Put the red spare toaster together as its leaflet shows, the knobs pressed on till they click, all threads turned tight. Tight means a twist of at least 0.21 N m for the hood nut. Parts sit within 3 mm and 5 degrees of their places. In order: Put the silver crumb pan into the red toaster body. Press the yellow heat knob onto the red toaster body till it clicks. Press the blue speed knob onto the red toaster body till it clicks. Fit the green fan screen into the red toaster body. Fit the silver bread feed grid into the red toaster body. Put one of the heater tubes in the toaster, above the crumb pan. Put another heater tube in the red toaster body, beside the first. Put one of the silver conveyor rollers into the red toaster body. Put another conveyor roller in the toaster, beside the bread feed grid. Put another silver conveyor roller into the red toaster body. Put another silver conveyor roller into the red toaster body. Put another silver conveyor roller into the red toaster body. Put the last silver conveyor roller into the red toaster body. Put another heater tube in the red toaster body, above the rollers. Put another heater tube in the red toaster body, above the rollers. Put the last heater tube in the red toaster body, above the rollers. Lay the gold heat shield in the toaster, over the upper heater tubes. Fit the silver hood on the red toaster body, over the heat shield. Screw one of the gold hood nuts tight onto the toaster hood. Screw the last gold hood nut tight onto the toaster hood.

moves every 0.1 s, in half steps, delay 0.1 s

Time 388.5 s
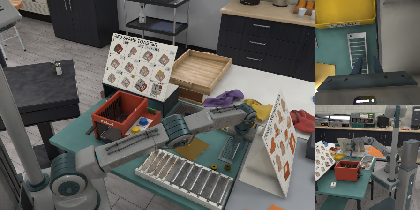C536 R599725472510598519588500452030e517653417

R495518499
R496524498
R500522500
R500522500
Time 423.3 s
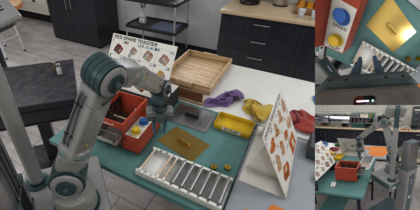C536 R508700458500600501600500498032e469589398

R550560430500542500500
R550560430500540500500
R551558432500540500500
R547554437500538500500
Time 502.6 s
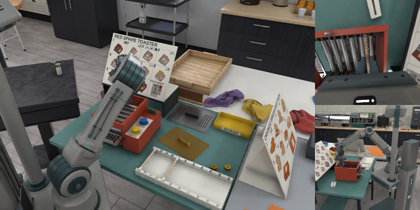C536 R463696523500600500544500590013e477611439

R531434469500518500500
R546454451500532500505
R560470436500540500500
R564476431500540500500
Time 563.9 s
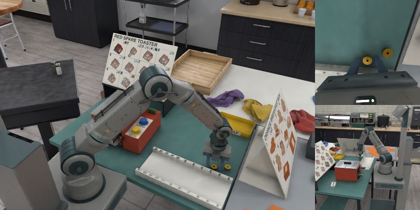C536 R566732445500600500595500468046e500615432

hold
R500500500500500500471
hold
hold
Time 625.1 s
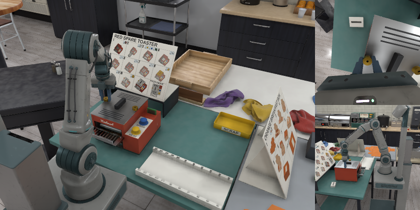C536 R437689517501600501594500467025e439586440

R499500498501616502500
R497500499501616502500
R497500499501618502500
R497500499501618502500
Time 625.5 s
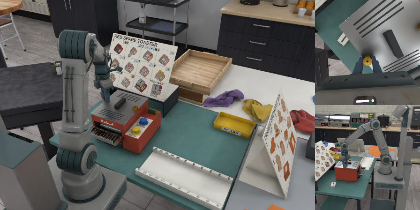C536 R437689517501600501540500408025e437586440

R497500499501616502500
R497500499501616502500
R497500499501616502500
R497500499501616502500
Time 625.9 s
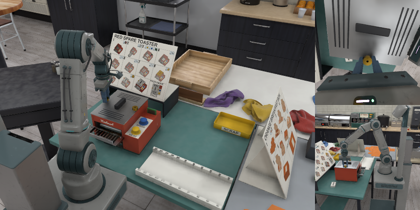C536 R437689517501600500460501408025e434586441

R497500499503610501500
R497500499503572501500
hold
R498500501501504502500
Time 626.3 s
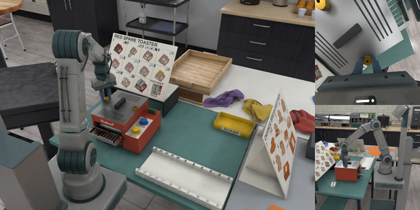C536 R437689517500600501414501449025e433586440

hold
hold
R497500499500454500511
R497500499500408500500
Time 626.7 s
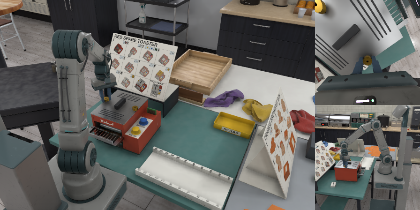C536 R437689517501600501419501441025e433586440

R497500499500384500500
R501500502500382500500e520500498
R501500502500382500500
R503500501500382500500
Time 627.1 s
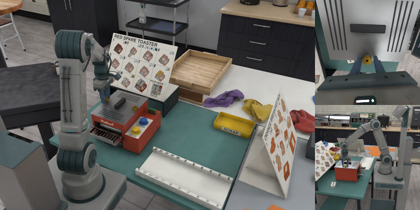C536 R437689517500600501488501401036e436586440

R499498498500384500500
R500498500500384500500
R502500499500384500500
R502500499500382500500
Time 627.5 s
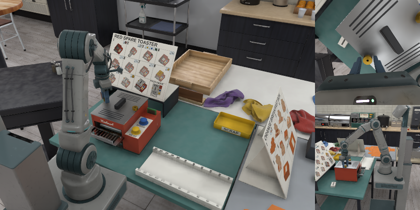C536 R437689517500600501564501424036e438586440

R500500500500382500500
R500500500499384498500
R500500500499384498500
R500500500500384500500
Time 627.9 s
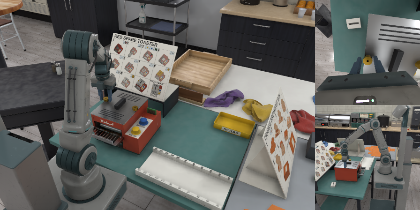C536 R437689517500600501600500495036e441586440

R500500500500382500500
R500500500500382500500e522502499
R499500498500382500500
R502500499500384500500
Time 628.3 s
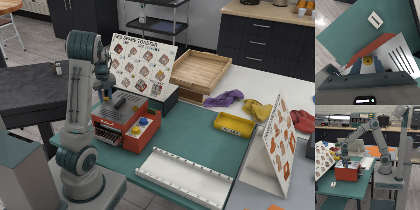C536 R437689517500600501571500570036e445587440

R500500500501384497500
R500500500501384497500
R500500500500382500500
R500500500498382501500
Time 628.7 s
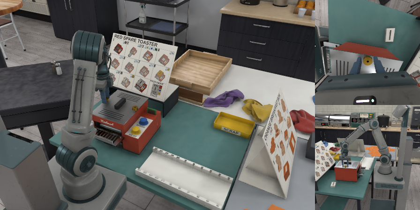C536 R437689517500600501497499600036e449587440

R501500502500384500500e533508502
R500500500500384500500
R502500499499384498500
R500500500499384498500
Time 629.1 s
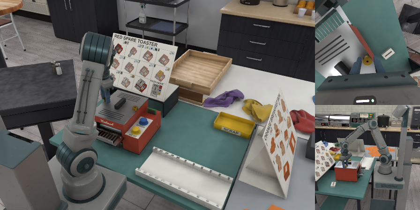C536 R437689517500600501425500566036e455589441

R500500500500384500500
R502500499500390500500
R502500499500428500500
R498500501500478500464
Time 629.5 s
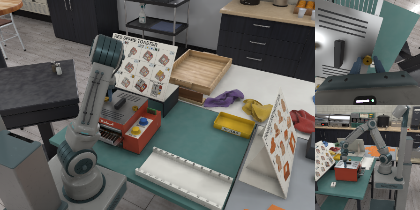C536 R437689517500600501400500501036e462592441

R498500501500542500500
R500500500500588500500
R500500500501612502500
R500500500501618502500
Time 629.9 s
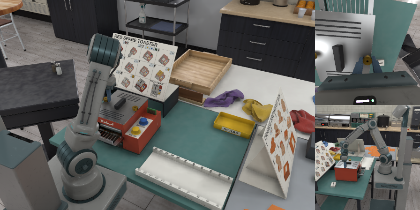C536 R437689517500600501412500547025e457590441

R500500500500618500500
R500500500500618500500
R500500500501616502500
R500500500500616500500
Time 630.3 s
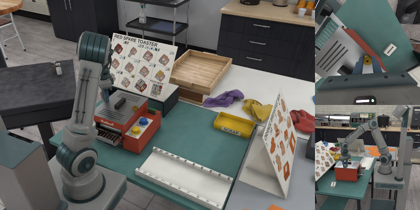C536 R437689517500600501475499597025e450588440

R500500500500616500500
R499500498503618501500
R499500498503618501500
R499500498500618500500
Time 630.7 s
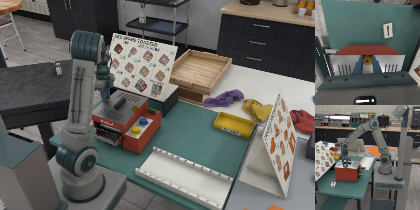C536 R437689517500600501554499584025e445587440

R499498498500616500500
R499498498500616500500
R499498498501616502500
R499498498501618502500
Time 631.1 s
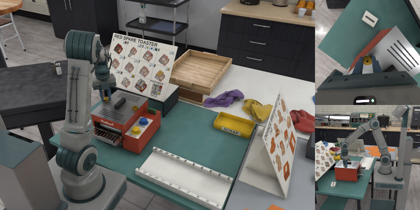C536 R437689517500600501598499518025e442586440

R499498498501618502500
R499498498501616502500
R499498498501616502500
R497498499501616502500
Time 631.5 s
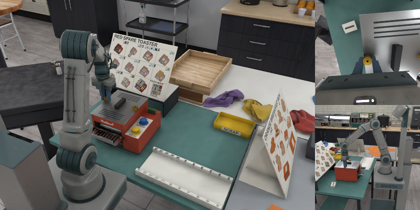C536 R437689517501600501580500440025e438586440

R497498499501618502500
R497498499501618502500
R497500499501616502500
R497500499502616503500
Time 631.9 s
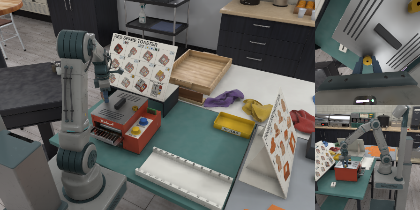C536 R437690517501600501510500401025e436586440

R497500499502616503500
R497500499501618502500
R497500499501618502500
R497500499501610502500
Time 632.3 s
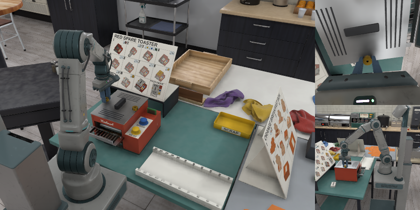C536 R437690517500600501434501425025e433586440

R497500499501570502500
R497500499500528500500
hold
hold
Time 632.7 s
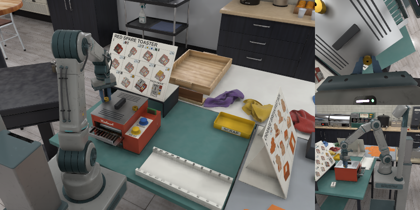C536 R437690517500600501414501450025e433586440

R497498499500454500511
R497498499500408500500
R500500500500382500500e520500498
R503502501500382500500
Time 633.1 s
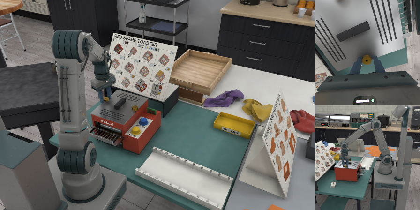C536 R437689517500600501449501414036e434586440

R503500501500384500500
R500498500502384499500
R500500500502382499500
R500500500500382500500
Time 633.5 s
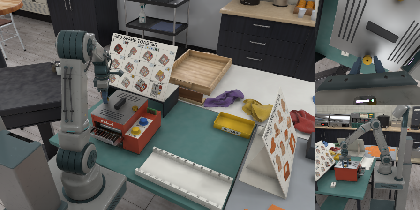C536 R437689517500600502529502404036e437586440

R500500500499382498500
R500500500499384498500
R500500500499384498500
R500500500500384500500
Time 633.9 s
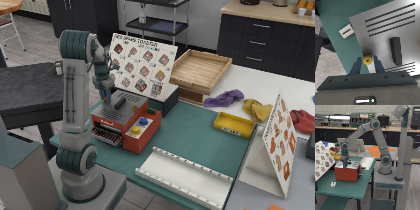C536 R437689517500600501590500456036e439586440

R500500500500382500500
R499500498500382500500
R500500500499382498500
R500500500499384498500e523504501
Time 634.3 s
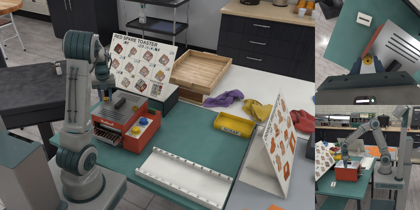C536 R437689517500600501593499536036e442586440

R500500500500384500500
R502500499500384500500
R502500499499382498500
R500500500499382498500
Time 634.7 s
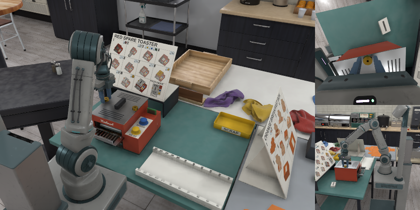C536 R437689517500600501537499593036e447587440

R500500500500384500500
R500500500500384500500
R500500500500384500500
R500500500500384500500
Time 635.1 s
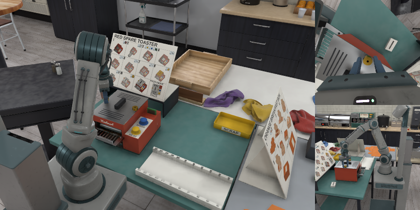C536 R437689517500600501457499591036e451588440

R502500499500384500500e539510503
R502500499499382498500
R501502502499382498500
R498500501500390500500
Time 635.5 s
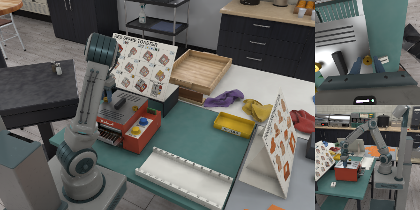C536 R437689517501600501405500530036e459590441

R500500500500430500500
R502500499500480500464
R500500500500542500500
R498500501501588502500
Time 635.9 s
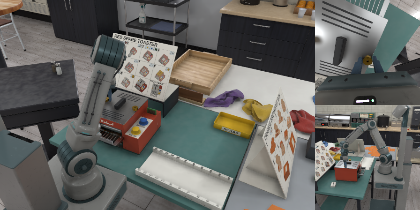C536 R437689517500600501401500511026e461591441

R500500500501612502500
R500500500501616502500
R500500500500618500500
R500500500500618500500
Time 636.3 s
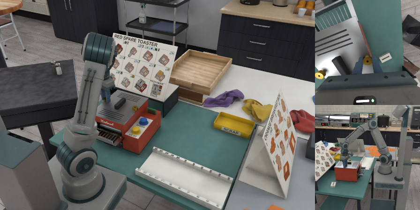C536 R437690517500600501438499579026e453588440

R500500500500618500500
R500500500500616500500
R500500500501616502500
R500500500501616502500
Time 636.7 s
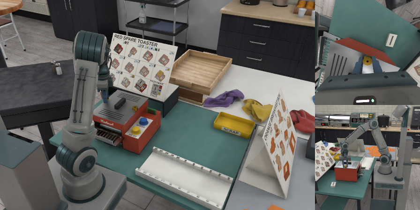C536 R437690517500600501516499599026e448587440

R500500500500618500500
R500500500500618500500
R500500500500618500500
R499500498500616500500
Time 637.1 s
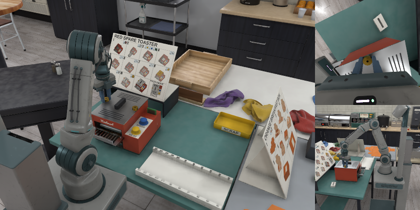C536 R437690517500600501583499555026e443586440

R499500498500616500500
R499500498501616502500
R499500498501618502500
R499500498500618500500
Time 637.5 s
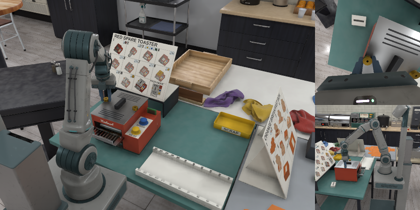C536 R437690517500600501597500477025e440586440

R500500500500616500500
R500500500501616502500
R500500500501618502500
R500500500501618502500
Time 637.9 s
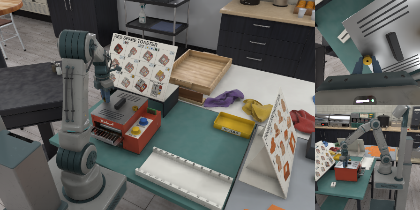C536 R437690517501600501549501413025e437586440

R500500500501616502500
R500500500501616502500
R500500500501618502500
R500500500501618502500
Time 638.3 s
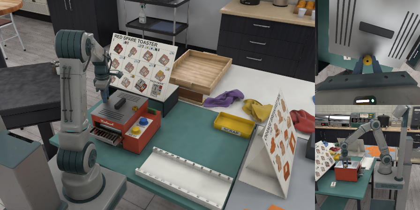C536 R437690517501600501470501405025e435586441

R500500500501618502500
R500500500501610502500
R499500498501572502500
hold
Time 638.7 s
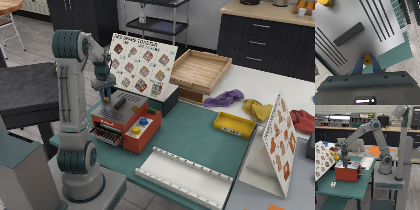C536 R437690517500600501415501448025e432586441

hold
hold
R499500498500454500511
R499500498500408500500
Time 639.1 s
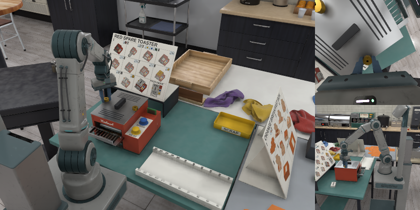C536 R437690517500600501419501442030e433586441

R500500500502384499500
R501498502502382499500e519500496
R500498500500382500500
R502500499500382500500
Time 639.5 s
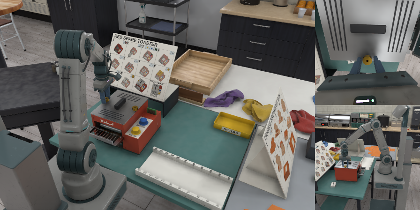C536 R437690517501600501488501401036e436586440

R500500500500382500500
R500500500500384500500
R500500500499384498500
R500500500499382498500
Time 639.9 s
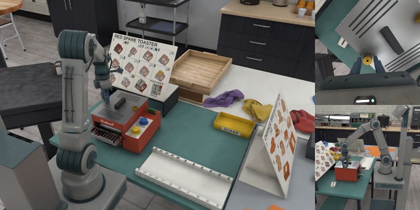C536 R437690517500600501564501423036e438586440

R500500500500382500500
R500500500500384500500
R502500499500384500500
R500500500499384498500
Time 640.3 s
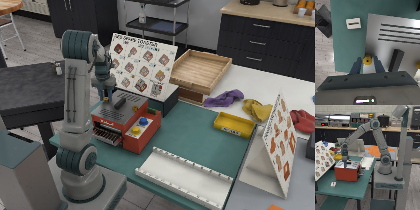C536 R437690517500600501600500495036e441586440

R500500500499382498500
R500500500499382498500e522502499
R500498500500384500500
R502500499500384500500
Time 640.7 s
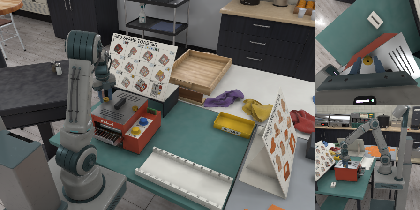C536 R437690517500600501572499570036e445587440

R500500500500382500500
R500500500499382498500
R502500499500384500500
R500500500500384500500
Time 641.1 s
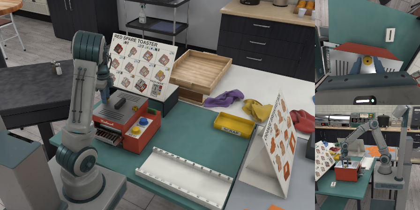C536 R437690517500600501497499600036e449587440

R500500500500384500500
R500500500500384500500
R502500499500384500500e538510502
R500500500499382498500
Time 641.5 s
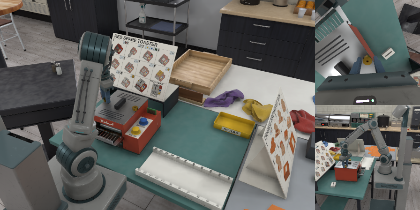C536 R437689517500600501425499566036e454589440

R500500500499382498500
R500500500500390500500
R502500499500430500500
R501500502500480500464
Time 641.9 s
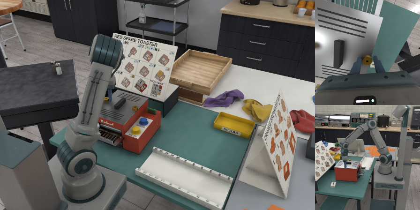C536 R437690517500600501400500501036e462591441

R498500501500540500500
R500500500501584502500
R500500500501606502500
R500500500500612500500
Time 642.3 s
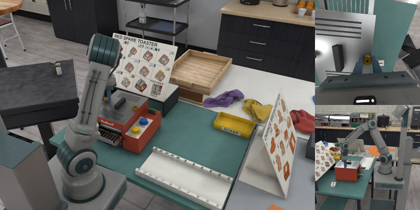C536 R437690517500600501411500545025e457590441

R500498500500612500500
R500498500500612500500
R500498500502612499500
R500498500503612501500
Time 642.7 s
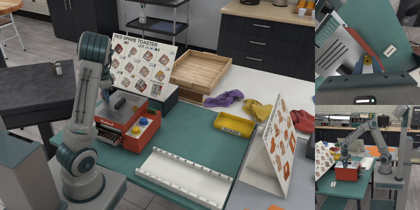C536 R437690517500600501469499595025e450588441

R500498500503610501500
R500498500501610502500
R500498500500612500500
R500498500500612500500
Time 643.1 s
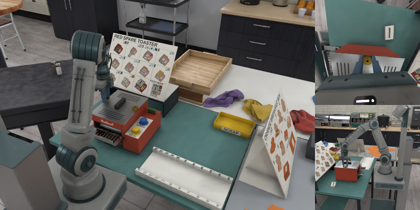C536 R437690517500600501545499589025e446587440

R500498500500612500500
R500498500501610502500
R500498500501610502500
R500498500500612500500
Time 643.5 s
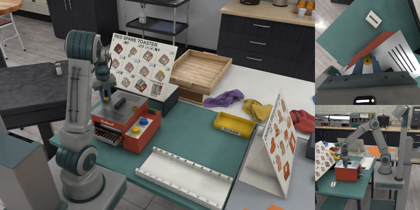C536 R437690517500600501595500532025e442586440

R500498500500612500500
R500498500501612502500
R500498500501610502500
R500498500501608502500
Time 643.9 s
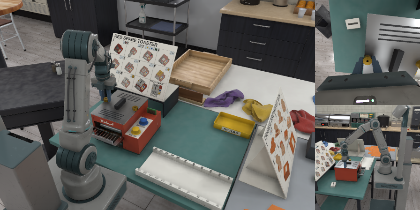C536 R437690517500600501589500455025e439586440

R500498500501590502500
R500498500501572502500
R500498500501560502500
R500498500501558502500
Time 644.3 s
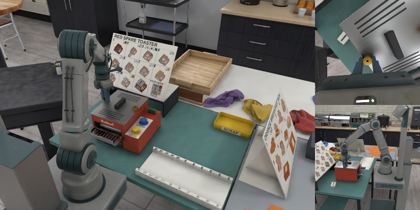C536 R437690517500600501552500415025e437586441

R500498500501558502500
R500498500500558500500
R498498501500558500500
R498498501503558501500
